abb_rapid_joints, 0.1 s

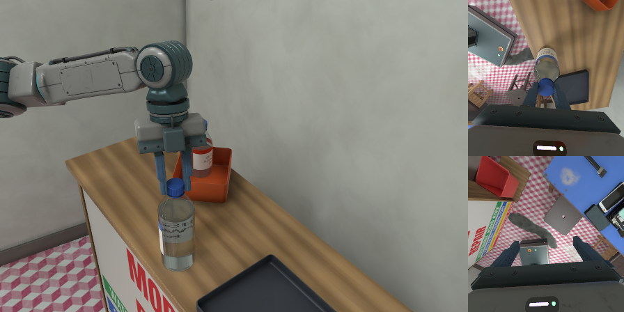R joints 48 0 68 0 -116 0, 726 -238 219, 0 0 -100, 0 -100 0, 110. L joints 15 49 97 63 -100 129, 534 485 198, 13 -22 -97, 87 50 0, 30. Torso joints 916. Camera 741 -41 667, -16 80 -58, 97 23 5
T_ROB_R: MoveAbsJ [48.0,0.0,67.7,-0.1,-115.5,0.0], vmax, fine, tool0;
T_ROB_R: g_MoveTo 110.0;
T_ROB_L: MoveAbsJ [14.8,48.7,97.1,62.6,-99.8,128.7], vmax, fine, tool0;
T_ROB_L: g_MoveTo 30.4;
Set_torso [916.0];

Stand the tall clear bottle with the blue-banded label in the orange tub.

T_ROB_R: MoveAbsJ [48.0,0.0,67.8,0.0,-115.5,0.0], vmax, fine, tool0;
T_ROB_L: MoveAbsJ [14.8,48.8,97.1,62.7,-100.0,128.7], vmax, fine, tool0;
T_ROB_L: g_MoveTo 0.0;
